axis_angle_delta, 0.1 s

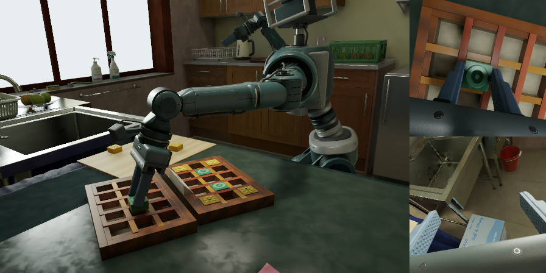R 401 -318 351, 84 16 -51, 12 -99 -11, 110. L 329 792 69, 28 25 -93, 67 -74 0, 36. Base. Camera -9 1340 391, 30 -91 -30, -95 -30 -4

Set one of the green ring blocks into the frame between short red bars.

left position: 0.0 0.0 -0.5; gripper: 0.0
base: 0.0 0.0 0.0
